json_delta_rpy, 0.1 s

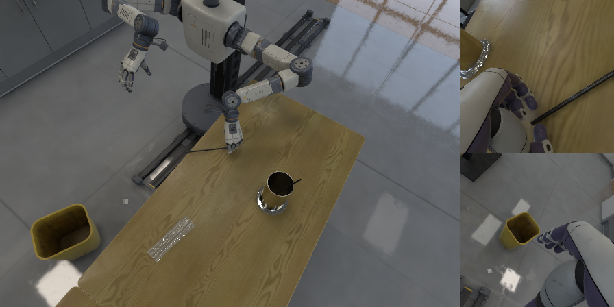R 574 33 967, 0 0 -100, 100 0 0, 96, tips 15 -12 123, 21 106 124, 4 106 125, -13 107 122, -28 104 102. L 492 451 768, 0 -1 -100, -69 -72 0, 11, tips 18 -29 106, 18 -65 108, 6 -43 74, -10 -40 66, -21 -39 59. Base. Camera 1084 791 1858, -45 -25 -86, -59 81 8

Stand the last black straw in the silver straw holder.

{"left": {"position": {"x": 0.9, "y": 0.2, "z": -4.0}, "rotation": {"roll": 0.3, "pitch": -0.2, "yaw": 0.1}}}
